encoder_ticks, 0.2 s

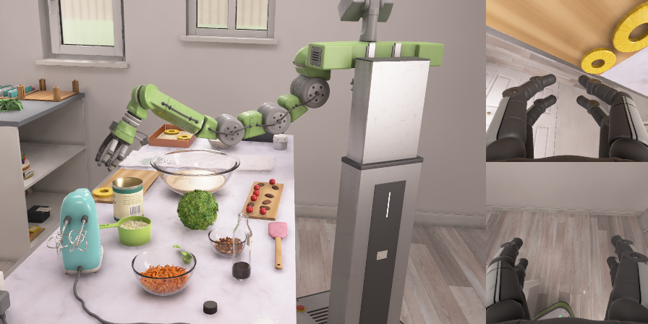R joints 25 -16 92 85 114 156 -157, 479 -379 1151, 64 -29 -71, -42 -91 0, 126, tips 18 -74 147, 18 74 147, -18 74 147, -18 -74 147. L joints 84 55 11 54 144 104 62, 139 926 1005, 0 56 -83, -100 0 0, 32, tips 18 24 147, 18 -24 147, -18 -24 147, -18 24 147. Torso joints 634. Base. Camera -1472 1184 1519, 86 -40 -30, -42 -91 3
2332,1866,3094,3010,3341,3819,266,126,18,-74,147,18,74,147,-18,74,147,-18,-74,147,3009,2677,2177,2660,3690,3233,2753,32,18,24,147,18,-24,147,-18,-24,147,-18,24,147,634,0,0,2048

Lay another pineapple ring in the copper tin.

2332,1868,3093,3010,3341,3818,266,126,18,-74,147,18,74,147,-18,74,147,-18,-74,147,3039,2744,2124,2590,3735,3134,2793,32,18,24,147,18,-24,147,-18,-24,147,-18,24,147,634,0,0,2048
